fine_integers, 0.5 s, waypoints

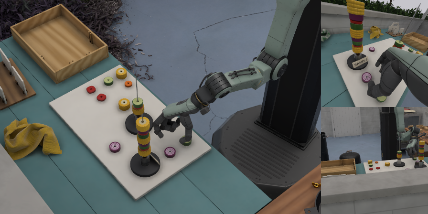R 632 -112 815, 39 14 -91, 34 -94 0, 36, tips 19 18 137, 20 95 138, 8 53 90, -14 48 79. Camera 1543 618 2275, -51 -43 -74, -64 77 -1
63152,-11198,81538,-29614,-5133,-6393,3633,1940,1817,13656,2033,9465,13785,780,5255,8970,-1354,4826,7931

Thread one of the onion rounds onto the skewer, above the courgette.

64223,-10530,80986,-29563,-5155,-6449,3627,2047,1920,13532,2085,9363,13638,782,5258,8984,-1358,4893,7861
